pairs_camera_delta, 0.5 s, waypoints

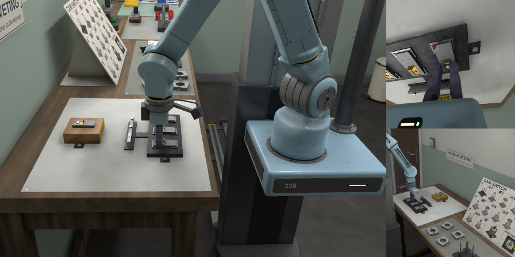R -84 26 945, -5 88 48, 6 48 -87, 17. Camera 510, 5 -88 -48

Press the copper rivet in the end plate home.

position x=+1 y=-8 z=-1 rotation rx=+0.1 ry=+0.0 rz=+0.0 grip=-1
